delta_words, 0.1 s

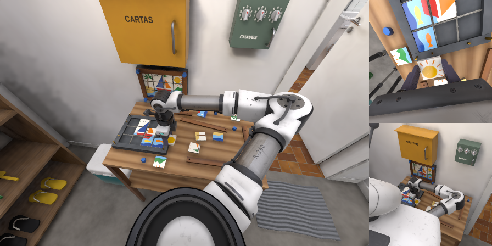R -79 545 377, 0 100 0, 19 0 98, 53. Base. Camera 628, 0 76 65, 100 0 0

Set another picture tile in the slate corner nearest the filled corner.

R left 11 up 6 away 39 cw 22 close 10 B500500500
